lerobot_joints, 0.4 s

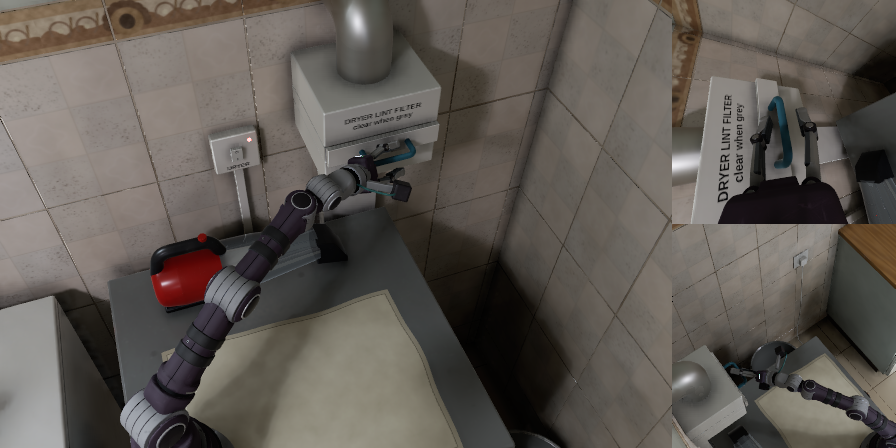R joints -26 47 17 43 10 21 47, 441 272 325, 79 50 -36, 0 -59 -81, 32. Camera 106 -420 1044, 21 62 -75, 94 -33 -1
{"j1.pos": -26.2, "j2.pos": 46.8, "j3.pos": 16.8, "j4.pos": 42.7, "j5.pos": 10.1, "j6.pos": 21.4, "j7.pos": 46.8, "grip.pos": 35}

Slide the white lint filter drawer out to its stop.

{"j1.pos": -26.2, "j2.pos": 46.7, "j3.pos": 16.8, "j4.pos": 42.7, "j5.pos": 10.1, "j6.pos": 21.4, "j7.pos": 46.8, "grip.pos": 0}
